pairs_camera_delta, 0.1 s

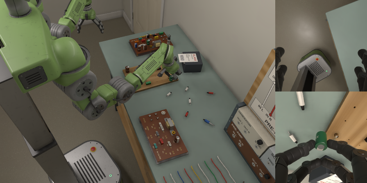R 209 -99 1411, 29 38 88, -69 -56 47, 17, tips 19 -16 146, 18 17 146, -18 7 143, -18 -7 143. L -298 -394 1534, 1 63 77, 100 0 -1, 126, tips 18 74 147, 18 -74 147, -18 -74 147, -18 74 147. Base. Camera 1124, -1 -63 -77

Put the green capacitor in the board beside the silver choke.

R: position x=+1 y=+3 z=-3 rotation rx=+0.2 ry=-0.1 rz=+0.1 grip=-15 thumb thumb_x=+0 thumb_y=+9 thumb_z=-3 index index_x=+0 index_y=-13 index_z=-4 middle middle_x=+0 middle_y=-3 middle_z=-1 ring ring_x=+0 ring_y=+3 ring_z=-1 | L: position x=+1 y=+2 z=-5 rotation rx=+0.2 ry=-0.1 rz=+0.0 | base forward=+0 left=+0 turn_left=+0.0
